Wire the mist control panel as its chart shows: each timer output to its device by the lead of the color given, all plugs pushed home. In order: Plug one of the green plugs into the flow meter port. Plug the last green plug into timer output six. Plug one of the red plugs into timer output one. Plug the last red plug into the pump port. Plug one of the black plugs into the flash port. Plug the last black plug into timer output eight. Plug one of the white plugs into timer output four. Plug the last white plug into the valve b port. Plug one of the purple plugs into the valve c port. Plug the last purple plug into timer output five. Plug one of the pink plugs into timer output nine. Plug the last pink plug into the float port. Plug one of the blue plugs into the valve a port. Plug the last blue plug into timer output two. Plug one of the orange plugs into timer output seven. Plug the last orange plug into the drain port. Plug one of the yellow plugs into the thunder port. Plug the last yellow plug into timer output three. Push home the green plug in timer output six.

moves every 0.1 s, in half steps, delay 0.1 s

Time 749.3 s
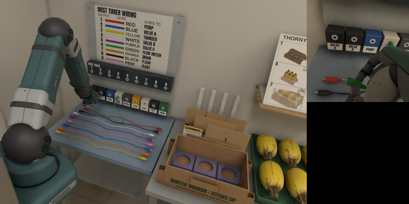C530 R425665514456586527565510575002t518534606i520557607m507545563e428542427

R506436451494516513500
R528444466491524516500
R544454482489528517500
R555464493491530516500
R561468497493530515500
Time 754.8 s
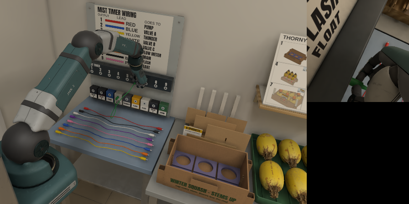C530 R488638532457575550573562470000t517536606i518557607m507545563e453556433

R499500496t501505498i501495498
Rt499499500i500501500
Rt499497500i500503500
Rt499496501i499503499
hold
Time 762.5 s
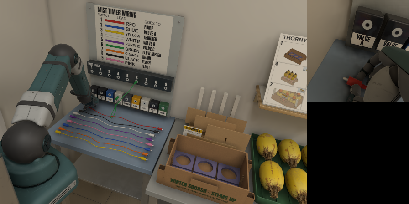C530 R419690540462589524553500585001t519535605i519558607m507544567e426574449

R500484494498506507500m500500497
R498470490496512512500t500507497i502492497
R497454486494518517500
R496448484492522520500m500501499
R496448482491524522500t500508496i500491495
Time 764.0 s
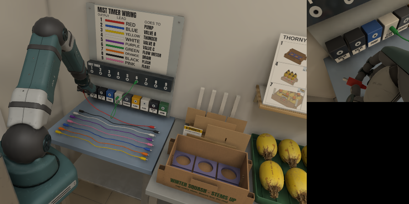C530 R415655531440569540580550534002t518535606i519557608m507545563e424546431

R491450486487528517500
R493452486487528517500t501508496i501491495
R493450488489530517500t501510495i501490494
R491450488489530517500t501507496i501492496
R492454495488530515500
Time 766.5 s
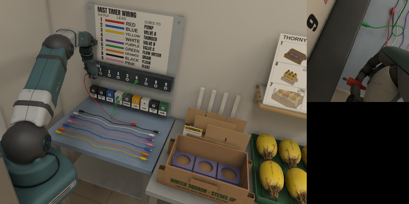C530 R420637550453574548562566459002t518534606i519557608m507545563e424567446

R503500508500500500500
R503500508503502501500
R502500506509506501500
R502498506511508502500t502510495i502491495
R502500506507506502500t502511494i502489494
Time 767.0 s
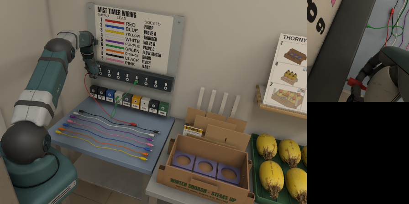C530 R420637551454572552561568459002t518535606i518557608m507545563e424566445

Rt503513493i503487493
R502500506t503515492i503486492
Rt503516491i503484490
Rt503517490
R500500500i504483489
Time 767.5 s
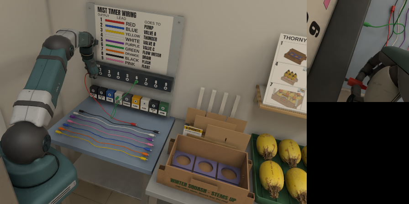C530 R420637551455571554560569459001t518535605i519557608m507545563e424565445

R498500494i503483489
R497500491500498500500
R495498487t502513493i503487492m500500499
Rt501509496i502491495
Rt501507497i502493496
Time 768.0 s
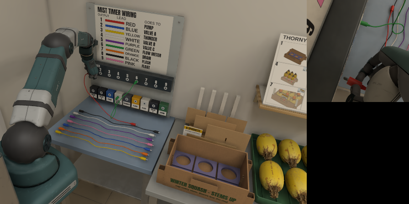C530 R420637550454571554560569460001t519535606i518557608m507545563e424562444

R502502499
hold
hold
R501498502506494498500
R501498504509488497500
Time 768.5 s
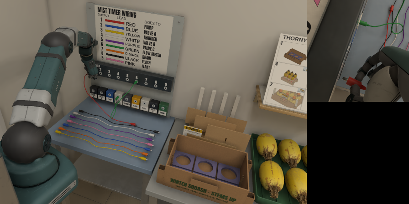C530 R420638549454571554560569460002t519534606i520557608m507545562e424562443

R501500502511486496500
R501500502511486496500
R503498503508492497500
R504498505
R502500506
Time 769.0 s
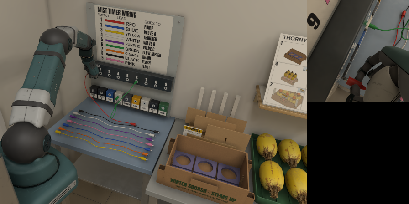C530 R420637550450568555566570473002t519534606i520557608m507545562e424558441

R502502506
R503500508
R503498508t501509496i500491495m500500501
Rt501510495i501490494
Rt502512494i502488493
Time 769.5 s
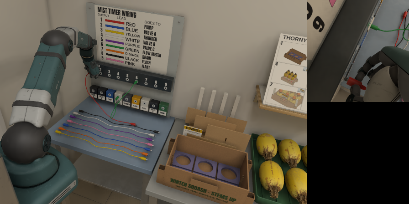C530 R420637552450568555566570473002t518535606i519557608m507545562e425560442

R501500504t502514493i503487492
Rt502515491i502485490
Rt503517490i503484489
hold
hold
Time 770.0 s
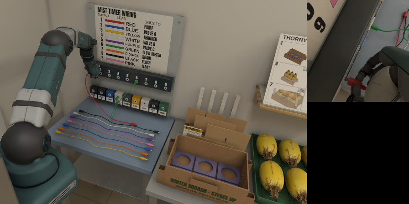C530 R420637552450568555566570473001t518535606i519557608m507545563e425560442

hold
R502500506
R503500509
R505500513
R504500516
R504500516
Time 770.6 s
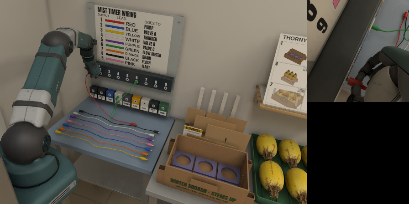C530 R421637553450568555566570473001t517535606i519557608m507545563e425561443

R506500517
hold
R503498509
hold
hold
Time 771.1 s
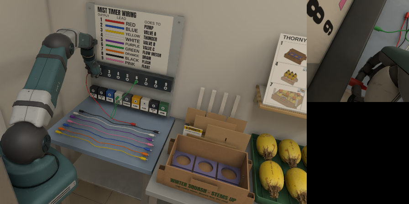C530 R421637554451568555566570473001t517535605i519557608m507545563e425563444

R501498502
R499498496t503513493i502487492
Rt501505498i501495498
Rt499499500i499501500
Rt499497500i498503499
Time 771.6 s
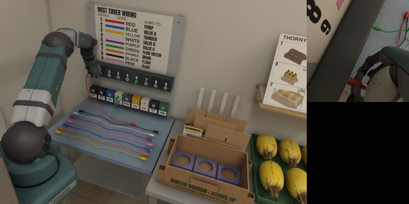C530 R421637553451567555566570473002t518535606i519558608m507545563e425562443

R500500500t499496499i499503499
Rt500497500
R501498496t500499500i500503500m500500501
R501494485m500499505
R502486471i499501500m500500506
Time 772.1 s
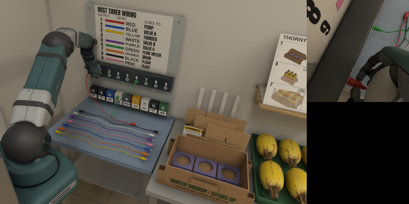C530 R421637552451568555566570473008t517531606i519563608m507544565e425560442

R501472457502496499500t500500501m500500506
R498458448503490497500t501500501m500500506
R487448436502482495500
R480442427504474492500m499499503
R485448424505470490500
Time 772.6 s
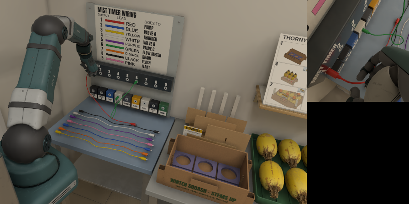C530 R419625537446568550571568484008t518531607i518563608m506544573e424542427

R496462431505468490500t500499500i500502500
R514488450506466487500
R528510466507466485500t500499500
R535520472507468485500
R537522474506468483500
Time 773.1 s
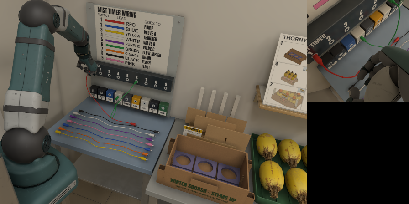C530 R423623523442572538580558513009t518530607i518565608m506543574e426533415

R540524475506468483500
R540524475506470483500
R538522476506470483500
R538522476508470480500
R540524475508470480500
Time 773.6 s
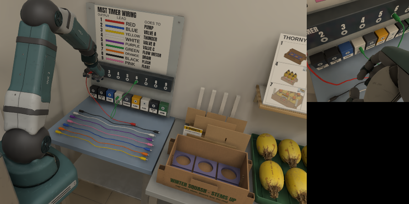C530 R433630515446580526581542540009t518530607i518565608m506543574e430531412

R538522476505472479500
R538522476505472479500
R535522474504472477500
R535522474504472477500
R535522474504472477500
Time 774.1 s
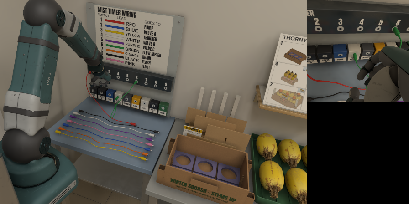C530 R442636509456588517575525562009t518530607i518565608m506543574e432530410

R535522474502472476500
R535522474502474476500
R535524474502474476500
R535522474502474476500
R533522475501474474500
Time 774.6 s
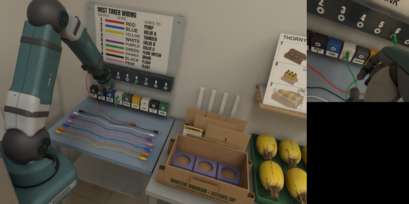C530 R452642502474596510560508580009t518530607i518565608m506543574e435530409

R533524475501474474500
R533524475501476474500
R533522475501476474500
R533522475499476473500
R533522475499476473500
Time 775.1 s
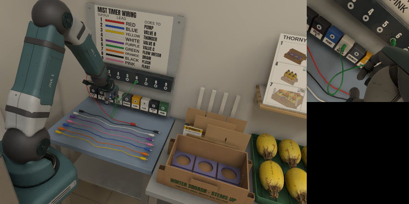C530 R462649495497600507539494592009t518530607i518565608m506543574e437530409

R533524475499476473500
R533524473498476471500
R533524473498478471500
R533524473496478472500
R533524475496478472500
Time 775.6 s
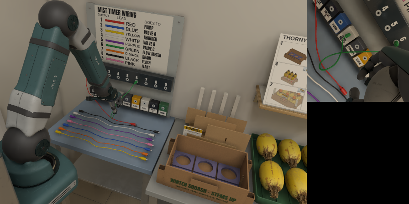C530 R473656487525597507512489599009t518530607i518565608m506543574e442532411

R533524475496480472500
R532526478495480470500
R532530484495480470500
R534542507496480472500
R533552533495480474500
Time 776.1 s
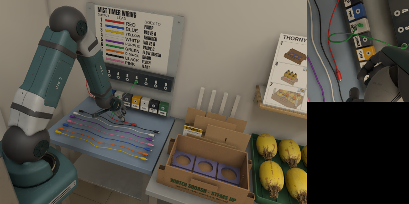C530 R482664484549587511490493599009t518530607i518565608m506543574e447538417

R531558555495482481500
R527558567498486484500
R521556569499486485500
R518552566498488488500
R512540551499490492500
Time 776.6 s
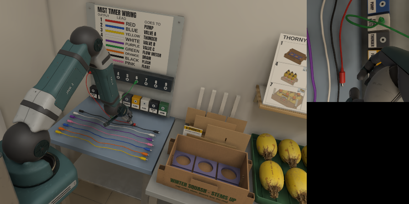C530 R490679501560578516475499597009t518530607i518565608m506543574e454555433

R508526533500494494500
R502512516
hold
hold
hold
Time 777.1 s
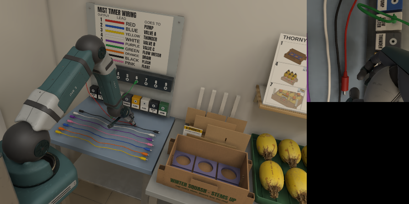C530 R491683505562577517473500596009t518530607i518565608m506543574e454560436

R501504502499502503500
R501512504498504507500
R501518504499506509500
R501520502499506509500
R500522500
R500520500
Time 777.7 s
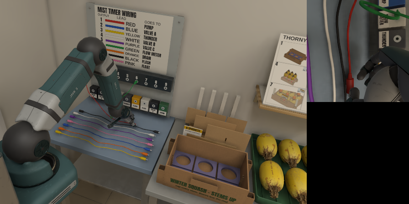C530 R491686506558580514476500597009t518530607i518565608m506543574e455562437

R500512500
hold
Rt500505500i500495500
hold
Ri501495500
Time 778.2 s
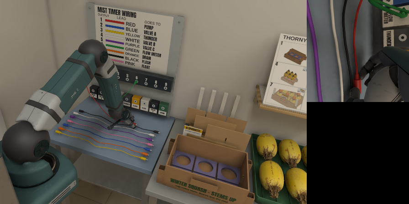C530 R491689506557581514477500597008t517531606i518564608m506543574e456564438

Ri501495500
Rt501497500i500499500
Rt502505497i501493496m500500499
Rt502513494i502487493m501500497
Rt503518491i503484490
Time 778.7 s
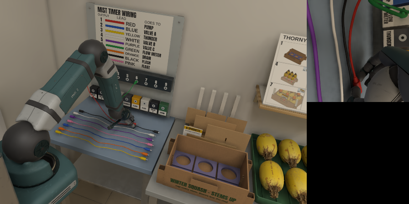C530 R491689506557581514477500597003t517533606i519558607m506543573e456564438

Rm500500497
Rt503518490i504483489m500500497
Rm500500497
Rm500500497
hold
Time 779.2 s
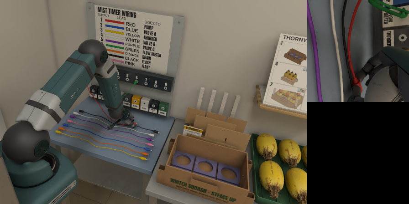C530 R491689506557581514477500597002t517534606i518558608m507543568e456564438

Rm500500497
R497492492498500501500
R492478479497498499500
R488458462494496496500t502516491i503485491m500501498
R483440447492494495500t502512494i502488494
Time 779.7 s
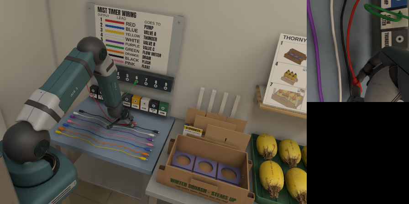C530 R490684501558580513475502597002t517534607i518558608m507544564e454558435

R480430439492492495500t502510495i502490495m500501498
R479428435491492493500t502512493i503488493m500501499
R476428439489490493500t502514492i503487492
R469428445486486492500t502515491i501486491
R461440468484480491500t503517490i500484489
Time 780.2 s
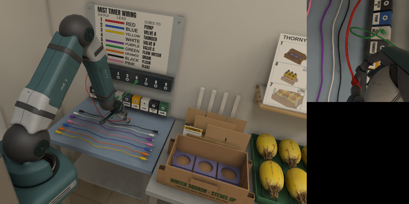C530 R483667487562578512468512594002t517534606i520557608m507545562e448542422

R449456495484474491500t503519489
R442468515484470491500
R439476526483468489500
R439478531485466488500t502517490i504485490
R437480531486466490500t501515491i503486491
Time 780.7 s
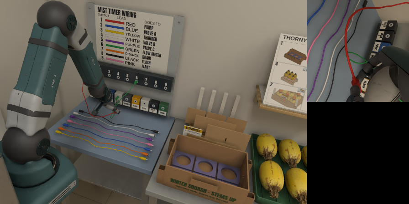C530 R469656488565573518446529579003t518534607i518557608m507545562e439533413

R437480531486468490500
R437480531488468490500
R434480530488466490500t502517490i503485490
R434480530488466490500t502518489i503483489
R438484535488466490500i503483488
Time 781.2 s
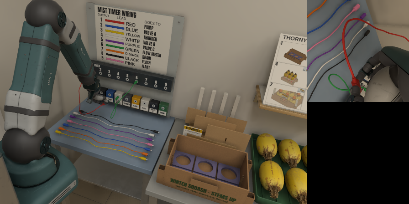C530 R452650497565570530428544554003t517534607i519557608m507545562e432531412

R440488541488466490500
R452504554490470489500
R466522570490474491500
R488540579491482493500
R507552578494492496500
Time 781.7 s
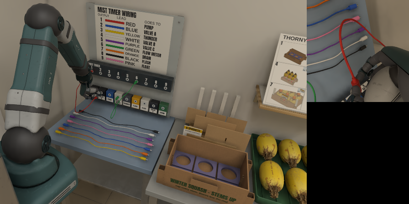C530 R441653514562567541422557526002t517534607i519557608m507545562e427540424

R519558576497496497500
R523558575499496496500
R523554570
R521544565499498498500
R520528554
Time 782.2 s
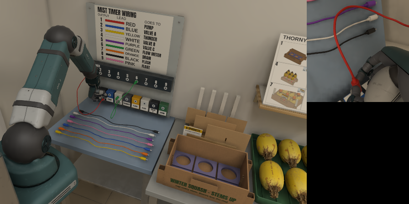C530 R446668534563567540423560521002t517534607i519557608m507545562e430559441

R515512541
R509504524
Rt502516491i502485490
Rt502512494i502489493
Rt502508496i501492495
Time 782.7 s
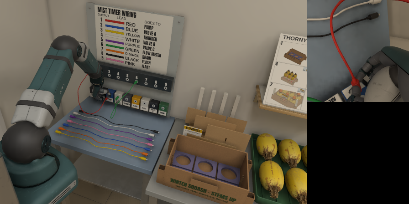C530 R449670540563566540423560521002t517534607i521557608m507545562e431565445

R500498500500500500500i499492495
hold
R501498502500502500500
R501496508497506503500
R501494515497508503500
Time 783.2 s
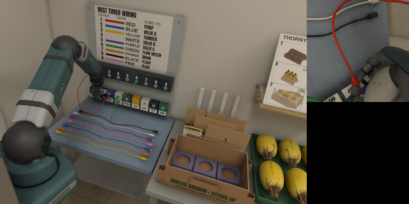C530 R449669541563567538423560522003t518533607i519557608m507545562e431565445

R501496515499504503500
R502498510
R503500508
R503500508500500500500
R503500508
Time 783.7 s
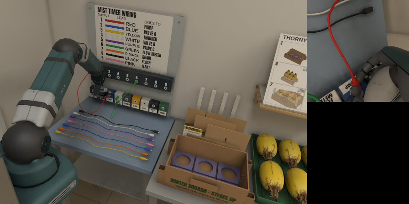C530 R449669544563568537423559523003t518533607i519557608m507545562e431568446

R503498508t500511495i501491495
Rt500513494i501489494
R503500503t500515492i502487492
Rt501516491i503485491
Rt501518490i504484490
